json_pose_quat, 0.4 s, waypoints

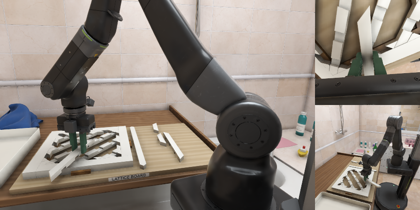R 413 363 875, 0 0 -100, -47 -88 0, 21. Base. Camera -267 312 1201, 92 -31 -26, -32 -95 1
{"arm": {"position": [0.413, 0.363, 0.875], "rotation": [0.002, 0.970, -0.242, 0.000], "gripper": 0.021}, "base": [0.000, 0.000, 0.000]}

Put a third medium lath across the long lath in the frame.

{"arm": {"position": [0.450, 0.387, 0.875], "rotation": [-0.002, 0.999, 0.037, 0.001], "gripper": 0.000}, "base": [0.001, 0.000, 0.000]}
